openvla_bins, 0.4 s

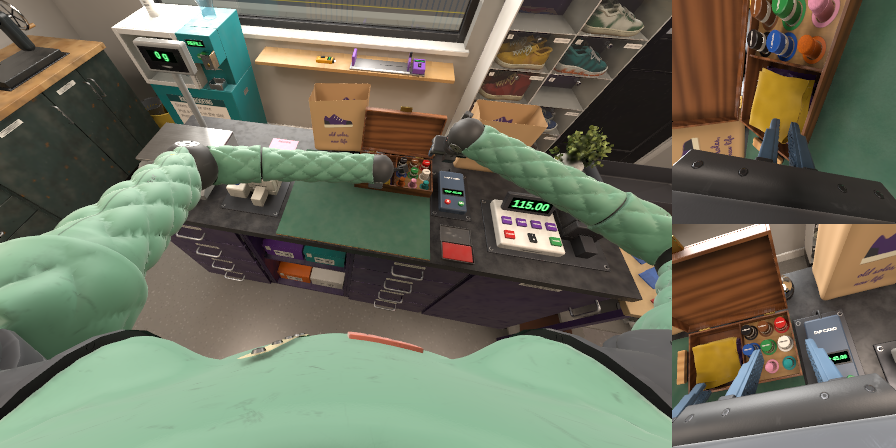R 368 -243 858, 11 -5 99, 98 17 -10, 59. L 156 -193 947, 13 -14 98, -14 98 15, 14. Base. Head 0 58. Camera 1680, 0 -52 -85

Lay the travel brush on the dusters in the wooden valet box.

128 128 128 128 128 128 137 128 128 124 128 128 128 32 128 128 128 128 128
